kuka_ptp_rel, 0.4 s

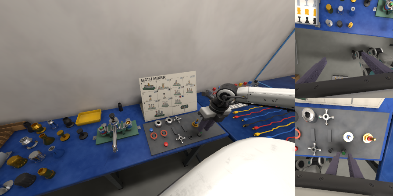R joints 73 106 -94 124 -97 71 -142, 258 -474 77, 0 0 -100, -33 -94 0, 29. L joints 111 80 -80 122 -70 113 -134, 320 360 311, 0 0 -100, 0 -100 0, 128. Torso joints 373. Base. Head -30 40. Camera 144 -42 572, 66 -38 -64, -50 -87 0

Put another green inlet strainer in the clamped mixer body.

R: PTP_REL {A1 -2.09, A2 -1.89, A3 -2.64, A4 -1.42, A5 -2.35, A6 -4.21, A7 1.14}
L: PTP_REL {A1 0.01, A2 0.06, A3 0.01, A4 0.03, A5 0.01, A6 0.00, A7 -0.02}
